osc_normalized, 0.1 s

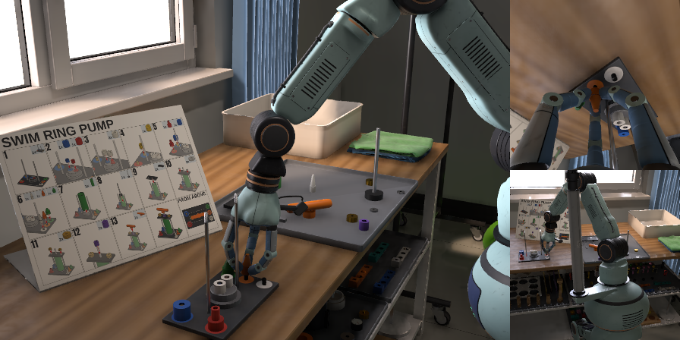R 446 218 42, 15 13 -98, -19 98 10, 13, tips 0 -15 146, 13 7 146, -12 7 146. Base. Camera 119 1156 565, 30 -90 -32, -95 -31 0

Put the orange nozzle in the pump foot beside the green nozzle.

[0.000, 0.000, -0.014, 0.000, 0.000, 0.000, 1.00, 0.000, 0.000, 0.000, 0.000, 0.000, 0.000, 0.000, 0.000, 0.000, 0.000, 0.000, 0.000]
